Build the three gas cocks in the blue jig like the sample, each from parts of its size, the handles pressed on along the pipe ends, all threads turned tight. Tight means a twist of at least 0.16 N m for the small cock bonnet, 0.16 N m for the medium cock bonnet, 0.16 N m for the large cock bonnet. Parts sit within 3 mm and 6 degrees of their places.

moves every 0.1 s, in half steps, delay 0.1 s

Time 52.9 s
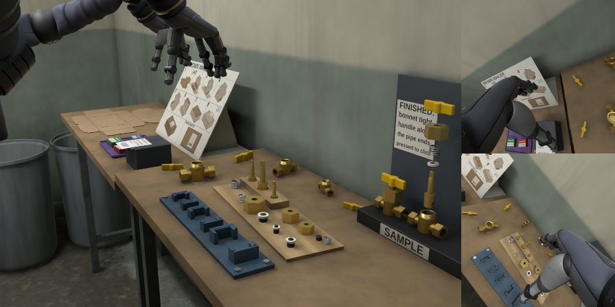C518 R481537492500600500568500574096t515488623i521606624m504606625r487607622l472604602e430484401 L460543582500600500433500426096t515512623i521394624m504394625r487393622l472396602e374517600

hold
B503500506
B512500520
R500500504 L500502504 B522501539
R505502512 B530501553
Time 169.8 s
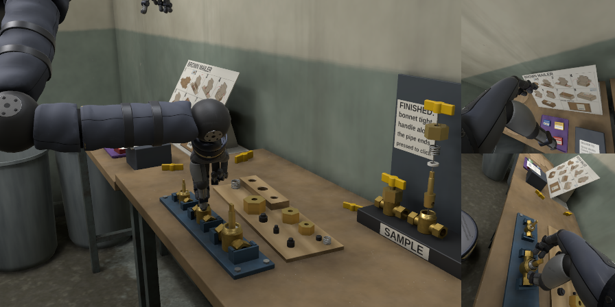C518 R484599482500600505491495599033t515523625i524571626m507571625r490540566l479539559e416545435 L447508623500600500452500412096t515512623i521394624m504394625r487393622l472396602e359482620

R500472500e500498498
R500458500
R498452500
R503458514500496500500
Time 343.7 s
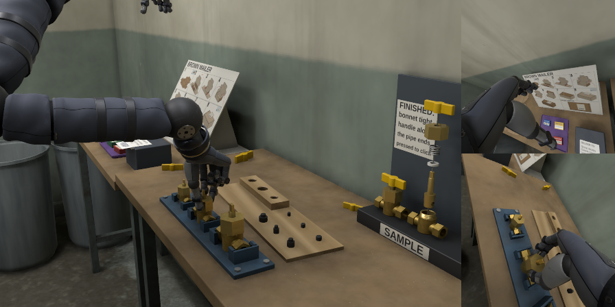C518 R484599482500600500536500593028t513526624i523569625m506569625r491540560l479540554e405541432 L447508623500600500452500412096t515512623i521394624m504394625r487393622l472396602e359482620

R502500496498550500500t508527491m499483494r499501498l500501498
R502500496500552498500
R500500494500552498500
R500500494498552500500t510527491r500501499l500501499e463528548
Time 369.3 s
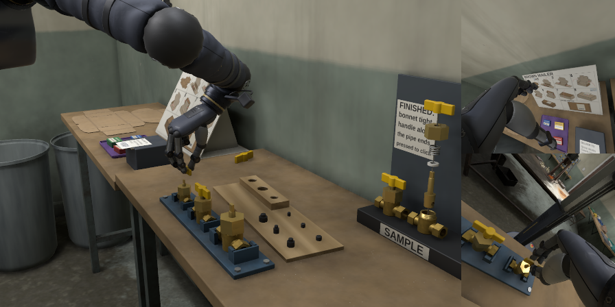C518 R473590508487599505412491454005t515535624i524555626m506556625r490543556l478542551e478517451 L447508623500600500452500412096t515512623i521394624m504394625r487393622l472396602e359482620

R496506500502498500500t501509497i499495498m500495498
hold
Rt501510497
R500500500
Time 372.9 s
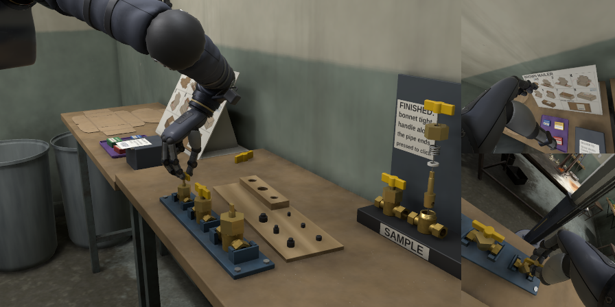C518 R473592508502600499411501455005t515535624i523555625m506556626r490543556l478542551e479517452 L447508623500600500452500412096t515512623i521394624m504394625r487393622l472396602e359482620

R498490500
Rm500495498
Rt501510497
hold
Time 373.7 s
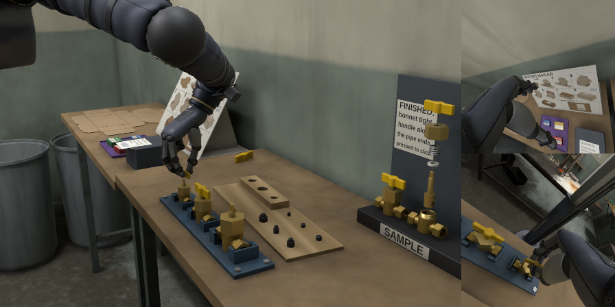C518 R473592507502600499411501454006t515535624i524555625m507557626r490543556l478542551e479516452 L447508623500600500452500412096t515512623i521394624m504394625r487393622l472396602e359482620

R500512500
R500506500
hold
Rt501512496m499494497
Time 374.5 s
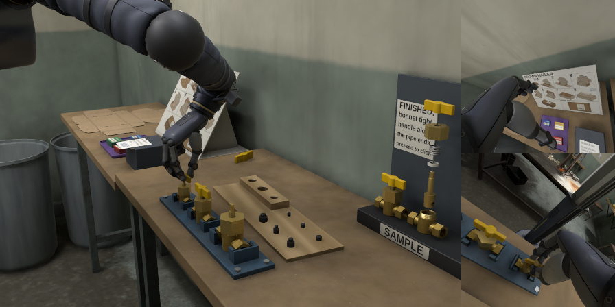C518 R473594507502600499411501454005t515535624i524554625m506556625r490543556l478542551e479518452 L447508623500600500452500412096t515512623i521394624m504394625r487393622l472396602e359482620

R500484500
R498484500
R498490500
hold
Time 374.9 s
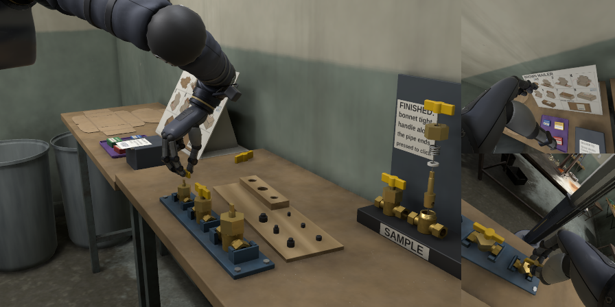C518 R473591507502600499411501454005t515535624i524555625m506557626r490543556l478542551e479516452 L447508623500600500452500412096t515512623i521394624m504394625r487393622l472396602e359482620

hold
hold
R500508500
R500516500500498500500
R500516502
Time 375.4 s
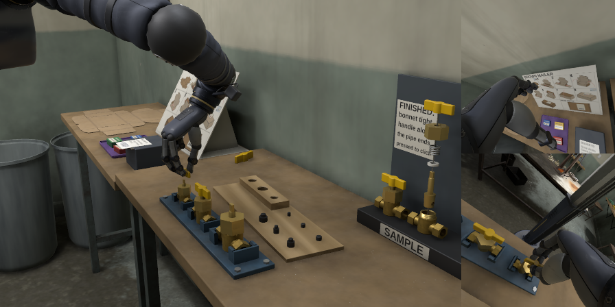C518 R473591507502600499411501454005t515535624i524555625m506557626r490543556l478542551e479516452 L447508623500600500452500412096t515512623i521394624m504394625r487393622l472396602e359482620

R500512502
hold
hold
R500496498
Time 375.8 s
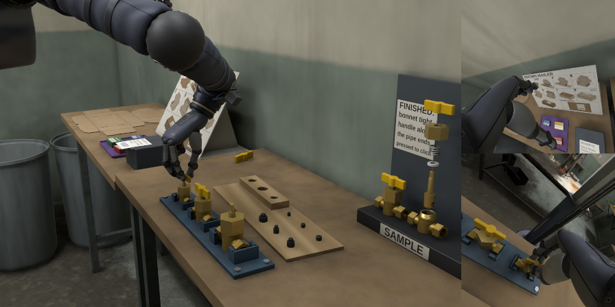C518 R473594508502600499411501454005t515535624i524555625m506556625r490543556l478542551e479518452 L447508623500600500452500412096t515512623i521394624m504394625r487393622l472396602e359482620

R500490498
R500486500
R498484500
R498490500
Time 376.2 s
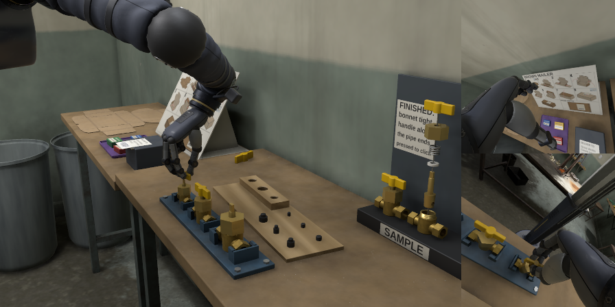C518 R473592507502600499411501454005t515535624i524555625m506557626r490543556l478542551e479516452 L447508623500600500452500412096t515512623i521394624m504394625r487393622l472396602e359482620

hold
hold
hold
hold
R500506500500502500500
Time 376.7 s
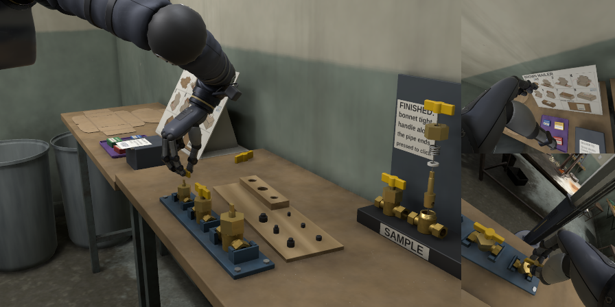C518 R473591507502600499411501454005t515535624i524555625m506557626r490543556l478542551e479515452 L447508623500600500452500412096t515512623i521394624m504394625r487393622l472396602e359482620

R500514500
R500516500
R500512500
R500506500
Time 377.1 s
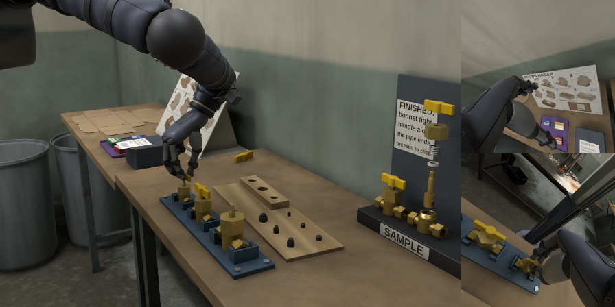C518 R473594507502600499411501454005t515535624i524555625m506557626r490543556l478542551e479517452 L447508623500600500452500412096t515512623i521394624m504394625r487393622l472396602e359482620

hold
hold
R500496500
R500488500
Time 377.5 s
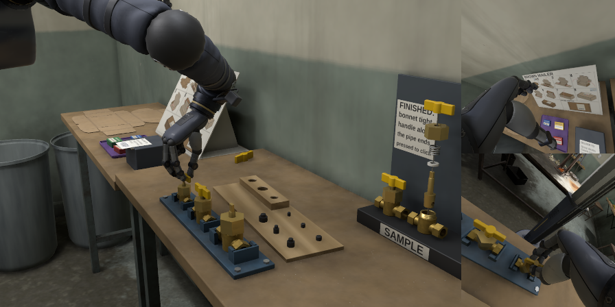C518 R473594507502600499411501454005t515535624i524555625m506556625r490543556l478542551e479518452 L447508623500600500452500412096t515512623i521394624m504394625r487393622l472396602e359482620

R500484500
R498484500
hold
hold
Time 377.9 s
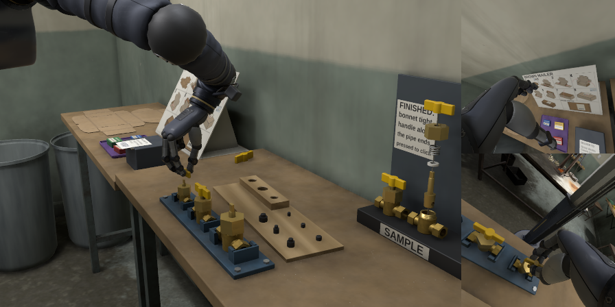C518 R473591508502600499411501454005t515535624i524555625m506557626r490543556l478542551e479515452 L447508623500600500452500412096t515512623i521394624m504394625r487393622l472396602e359482620

hold
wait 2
R498504500500504498500
R498508500502506498500
R496510500502506498500
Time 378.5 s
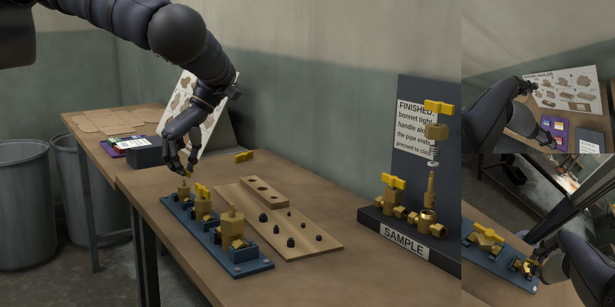C518 R473591508503600499410502456005t515535624i524555625m506557626r490543556l478542551e479515452 L447508623500600500452500412096t515512623i521394624m504394625r487393622l472396602e359482620

R496510500502504498500
hold
hold
hold
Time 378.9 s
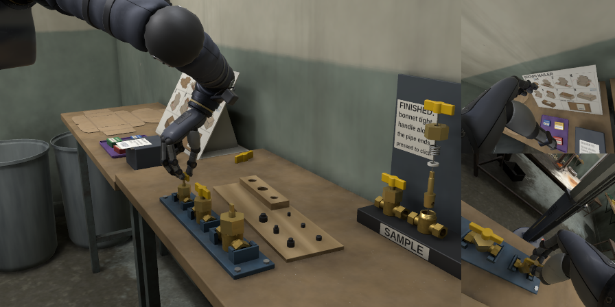C518 R473593508504600500409503458005t515535624i524555625m506557626r490543556l478542551e479516451 L447508623500600500452500412096t515512623i521394624m504394625r487393622l472396602e359482620

R500504500
R500508500
R500508502
R500508502
hold
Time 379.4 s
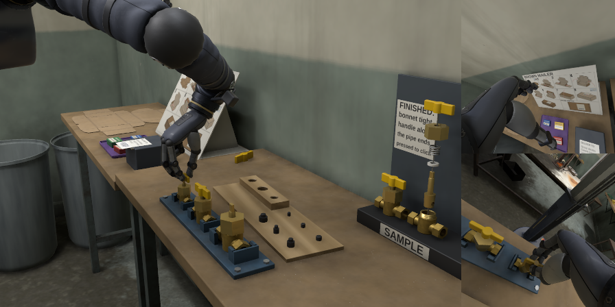C518 R473594508504600500409503458005t515535624i524555625m506556625r490543556l478542551e478517451 L447508623500600500452500412096t515512623i521394624m504394625r487393622l472396602e359482620

hold
R500500500t500510497i499496499m500494497
hold
Rt501514495i499494498m499492496r500500501
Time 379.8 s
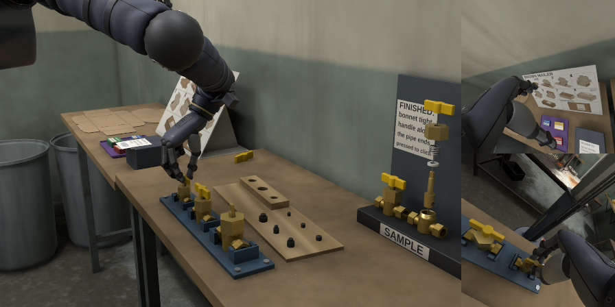C518 R473595508504600500409503458005t515535624i524555625m506557626r490543556l478542551e478518451 L447508623500600500452500412096t515512623i521394624m504394625r487393622l472396602e359482620

Rt503526489i497488495m499486493r500499502l501499501
R500500500t505538479i495481491m498480488r500499501
R500502500t505539478i495481490m499479488
R500504500500498500500m498478487r500501499l500501499
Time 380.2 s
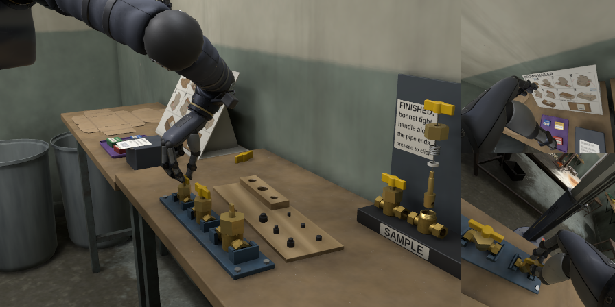C518 R473595508504600500409503458004t515537624i525554625m507557625r490542557l478541552e478517451 L447508623500600500452500412096t515512623i521394624m504394625r487393622l472396602e359482620

R500504500500488500500i494482491
R500502500500474500500i495481491
R500500500500468498500
R500502500500470498500
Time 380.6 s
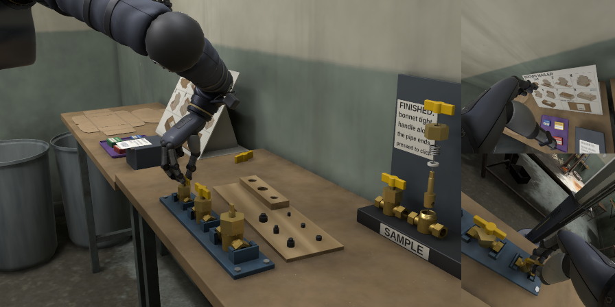C518 R473595508504600500412503452003t515537624i524554625m505556625r490543556l478542551e479518453 L447508623500600500452500412096t515512623i521394624m504394625r487393622l472396602e359482620

R500508500500480500500
R500514500500490500500t506541476i494480490m499478487
R500520500500494500500t507545471i493478488m499476485
R500526500500494500500t508549466i493475486m499474483
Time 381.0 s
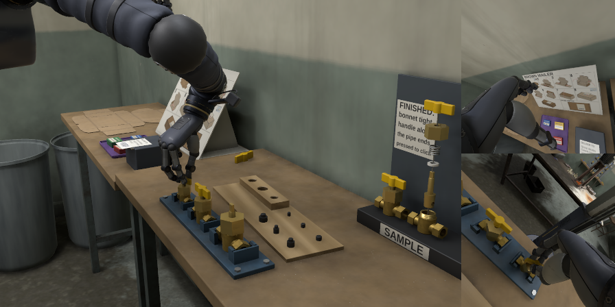C518 R473596508504600501423504436003t515537624i525554625m506556625r490543556l478542551e479520455 L447508623500600500452500412096t515512623i521394624m504394625r487393622l472396602e359482620

R502532498500494500500t509551462i493473484m498473482
R504530500500494500500m498475484
R502530500
R502526500
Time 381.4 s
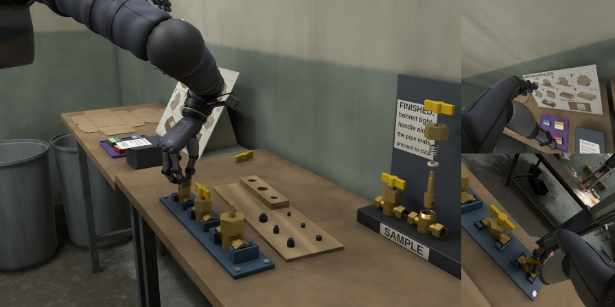C518 R473598508504600501426504433002t515536624i524553624m506554623r490543556l478542551e479522456 L446507623500600500452500412096t515512623i521394624m504394625r487393622l472396602e359482620

R504518500
R504510500
R502502500
R502496500500506500500
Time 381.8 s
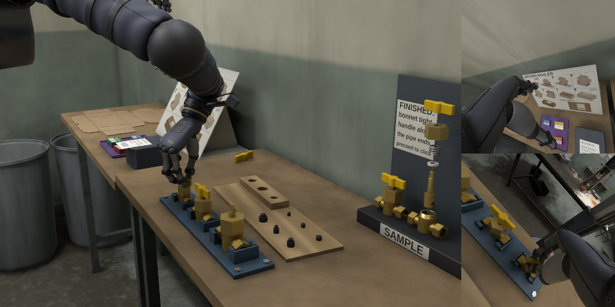C518 R473598508504600501427504432002t516536624i524553624m506553622r490543556l478542551e479521456 L446508623500600500452500412096t515512623i521394624m504394625r487393622l472396602e359483620

R502496500500522500500
R500498500500538500500
R500498500500546500500
R500498500502544500500
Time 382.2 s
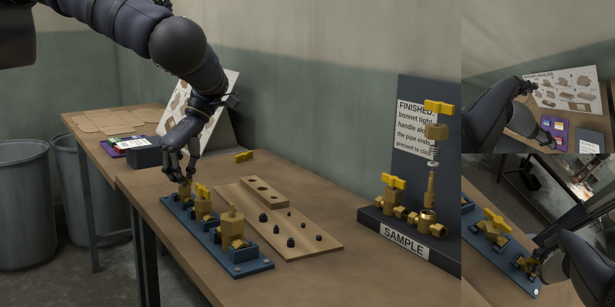C518 R473597508504600500417503444002t516537624i524553625m506554623r490543556l478542551e479520454 L447508623500600500452500412096t515512623i521394624m504394625r487393622l472396602e359482620

R500500500502528500500
hold
hold
hold
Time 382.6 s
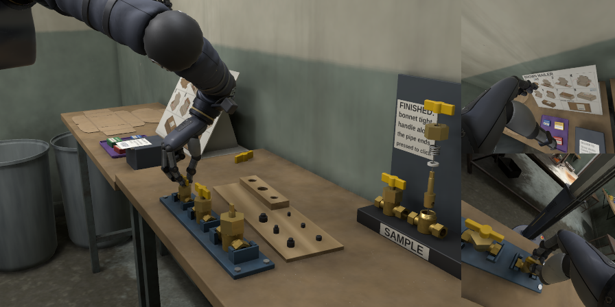C518 R473597508504600500407503463002t516537624i524553625m506554623r490543556l478542551e478518451 L447508623500600500452500412096t515512623i521394624m504394625r487393622l472396602e359482620

Rt506546470i494476487m498478487r500500499
Rt505541476i495479489m499481489r500501498l500500499
Rt503534483i496483492m499484492l500501498
Rt502527488i497486494m499487494r500501498
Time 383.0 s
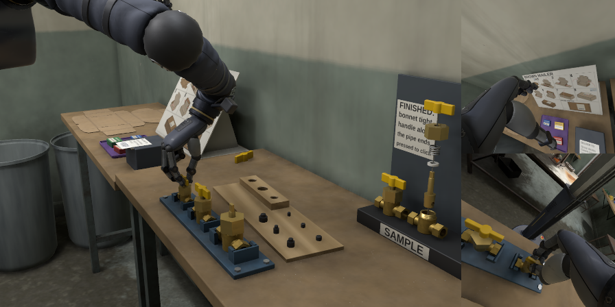C518 R473597508503600500407503462002t516536624i523553625m506554623r490543555l478542551e478518451 L447508623500600500452500412096t515512623i521394624m504394625r487393622l472396602e359482620

R500498500t500519493i499490496m500491497r500501498l500501498
Rt498511497i501493498m501496499
R500496500t498507498i500496499m501498499r499500500l500500501
R500494500t498506498i500497499m501498499r500500502l501499502
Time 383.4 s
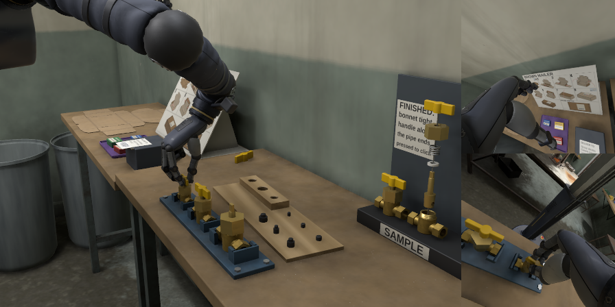C518 R473597508504600500407503462004t516535625i523554625m505553624r490544554l477543548e478518451 L447508623500600500452500412096t515512623i521394624m504394625r487393622l472396602e359482620

R500494500t498506498i500498499m500499499r500499503l501498503
R500494498t498505499r500498504l501498504
Rt498504499m500499500r500498504l501498504
Rt499504499i500499500r500499504l501499504
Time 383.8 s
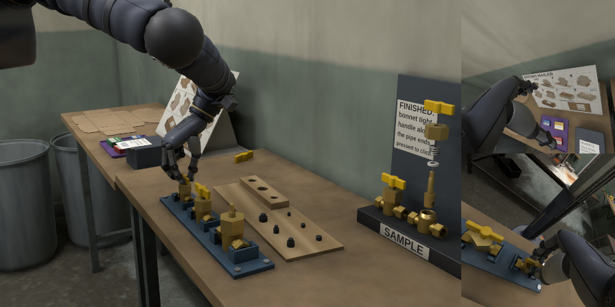C518 R473596508504600500407503462006t515534625i524554625m506555624r490542557l478541552e478517451 L447508623500600500452500412096t515512623i521394624m504394625r487393622l472396602e359482620

R500498502r500499503l501499503
Rt500504499r500499503
Rl500499502
Rr500500502
Rr500500501l500500501
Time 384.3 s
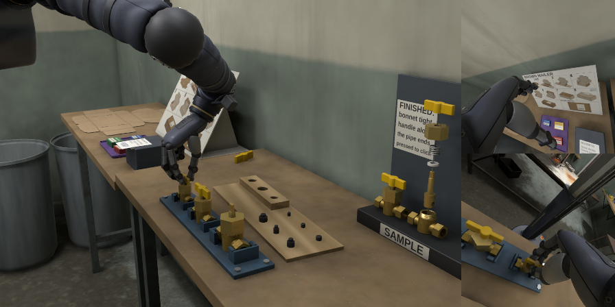C518 R473596508504600500407503462007t515533625i524555626m506556625r490541562l479540556e478517451 L447508623500600500452500412096t515512623i521394624m504394625r487393622l472396602e359482620

R498502500
R498506500
R500508500t501504499
R500506500498494500500i499498499r500500499
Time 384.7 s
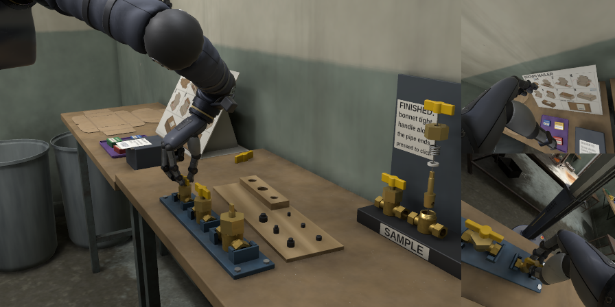C518 R473597508504600500407503462007t515534625i524555626m506556625r490541563l478539557e478517451 L447508623500600500452500412096t515512623i521394624m504394625r487393622l472396602e359482620

R500502498498490500500
R500502500500492498500
hold
hold
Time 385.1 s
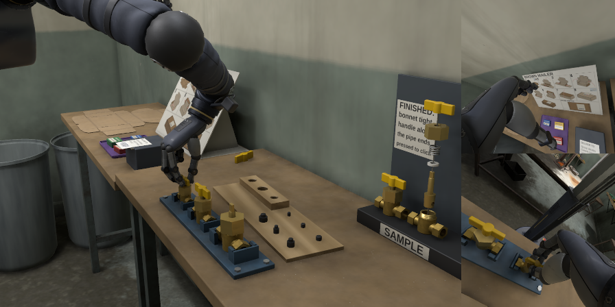C518 R473597508504600500409504458006t516534625i524555625m506555625r490541562l478539557e479518452 L447508623500600500452500412096t515512623i521394624m504394625r487393622l472396602e359482620

hold
R500500500500494500500
R500500500500486500500
R502500500500484500500
R500500500500486500500
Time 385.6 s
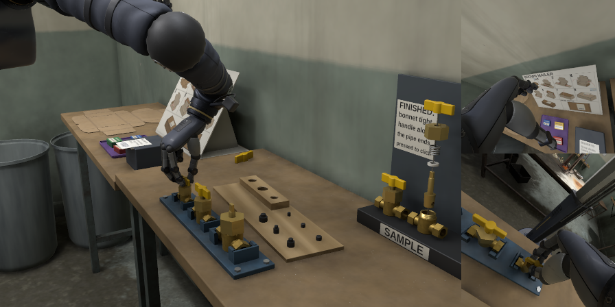C518 R473597508504600500413504452006t516534625i524555626m506555625r490541562l478539557e479518453 L447508623500600500452500412096t515512623i521394624m504394625r487393622l472396602e359482620

R500500500500490500500
hold
hold
R500502500500506500500
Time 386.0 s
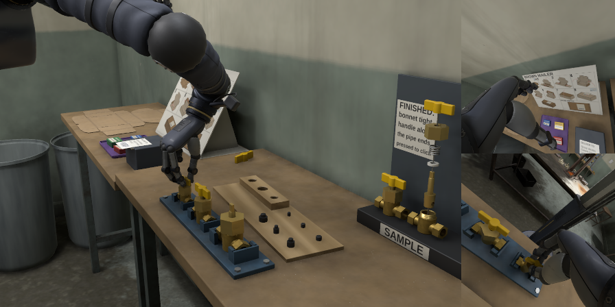C518 R473597508504600500416504446006t516534625i524555626m506555625r490541562l478539557e479519454 L447508623500600500452500412096t515512623i521394624m504394625r487393622l472396602e359482620

R500502500500508500500
R500500500500506500500
hold
hold
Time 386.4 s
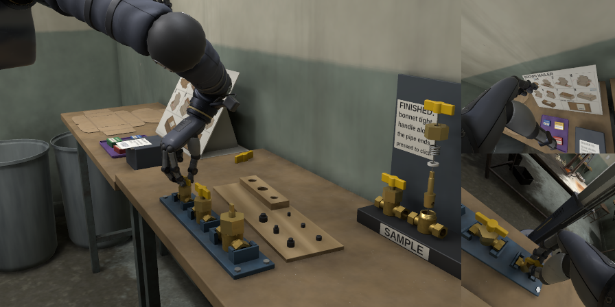C518 R473597508504600500413504450006t516534625i524555625m506555625r490541562l478539557e479518453 L447508623500600500452500412096t515512623i521394624m504394625r487393622l472396602e359482620

Rt500503499i500499499
Rt500501500i500499500m500499500
Rt500499500i500501500m500501500
Rt500498500i500502500m500502500
Rt500497500i500504500m500504500
Rt500495500i500505500m500505500
Rt500490500i500513500m500513500r500500502l500500501
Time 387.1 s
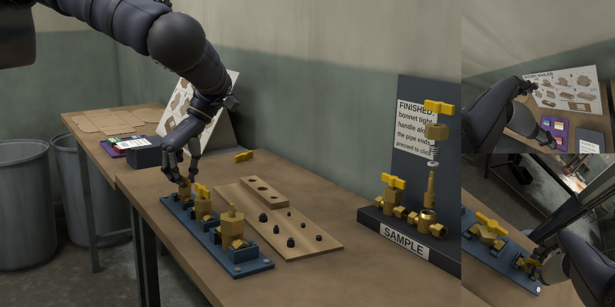C518 R473597508504600500413504450011t516532625i524557625m506557625r490541562l478539557e479518453 L447508623500600500452500412096t515512623i521394624m504394625r487393622l472396602e359482620

Ri500512500m500512500l500500502
Rt499495499r500500502
Rr500500502
hold
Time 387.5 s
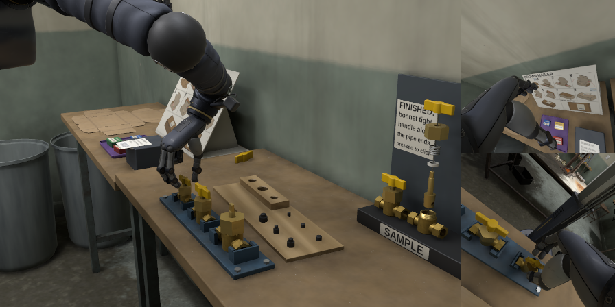C518 R473597508504600500413504450032t516522625i524570625m506570625r490541564l478539559e479518453 L447508623500600500452500412096t515512623i521394624m504394625r487393622l472396602e359482620

Rl501500501
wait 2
R500496500
R498480500
R500464502
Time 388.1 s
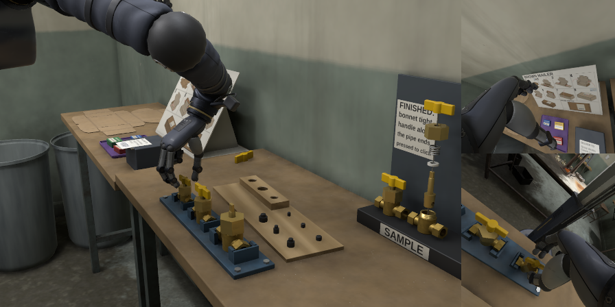C518 R473596508504600500413504450033t515522624i524571625m506571625r490541566l479539560e479518453 L447508623500600500452500412096t515512623i521394624m504394625r487393622l472396602e359482620

R509460520502508502500
R518466541502518502500
R530488566502530502500
R539510586504538504500
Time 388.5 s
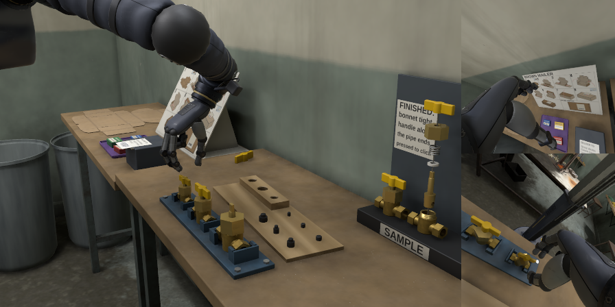C518 R475589514504600501409503459033t515522624i524571625m506571625r490541566l479539560e481516454 L447508623500600500452500412096t515512623i521394624m504394625r487393622l472396602e359482620

R543518596504540504500
R543518596504540504500
R541518594506540502500
R539518594506542500500
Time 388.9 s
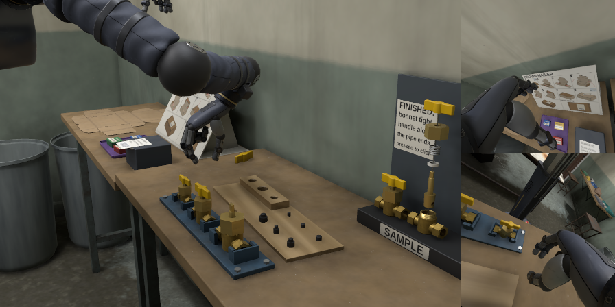C518 R483592532501600502401501484033t515522624i524571625m506571625r490541566l479539560e480531467 L447508623500600500452500412096t515512623i521394624m504394625r487393622l472396602e359482620

R541518594506542500500
R541518594506540500500
R543518594508540500500
R543518594508542500500
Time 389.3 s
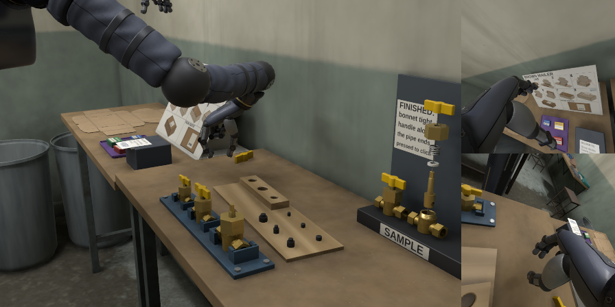C518 R493596556501600506402499518033t515522624i524571625m506571625r490541566l479539560e479539483 L447508623500600500452500412096t515512623i521394624m504394625r487393622l472396602e359482620

R541520592506542498500
R541518592506542498500
R541518590506540498500
R539518586506538496500
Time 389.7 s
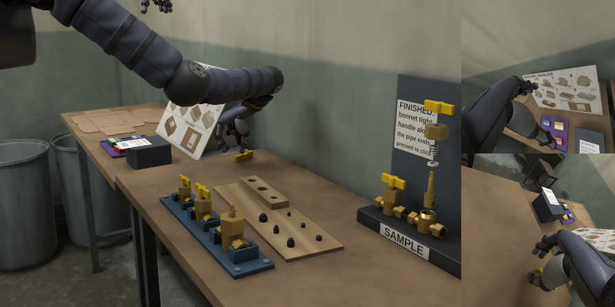C518 R501600577503599510412497548033t515522624i524571625m506571625r490541566l479539560e477543500 L447508623500600500452500412096t515512623i521394624m504394625r487393622l472396602e359482620

R532514568506532496500
R523510547504522498500
R513506521502512498500
hold
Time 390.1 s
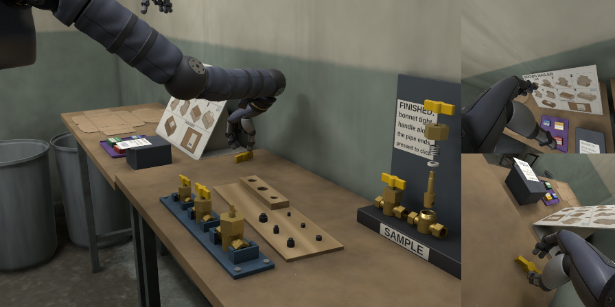C518 R507603591506599511424497564033t515522624i524571625m506571625r490541566l479539560e476542513 L447508623500600500452500412096t515512623i521394624m504394625r487393622l472396602e359482620

R500500498502500498500
hold
R500502500
R502514500500502500500
